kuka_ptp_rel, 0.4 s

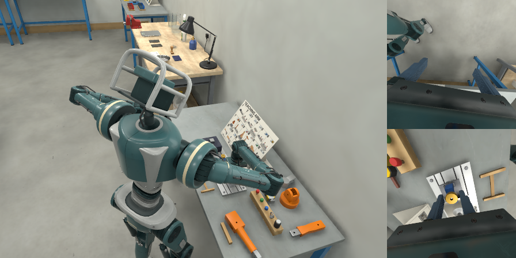R joints 57 48 -81 101 65 -79 7, 429 -221 871, 1 0 -100, -73 69 -1, 37. L joints 70 85 -96 129 72 -71 2, 300 344 931, 1 0 -100, 71 70 0, 110. Torso joints 484. Base. Camera -530 -558 1956, 66 43 -62, 57 -82 5

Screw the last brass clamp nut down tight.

R: PTP_REL {A1 2.94, A2 0.12, A3 -3.89, A4 -0.06, A5 1.59, A6 1.83, A7 -46.86}
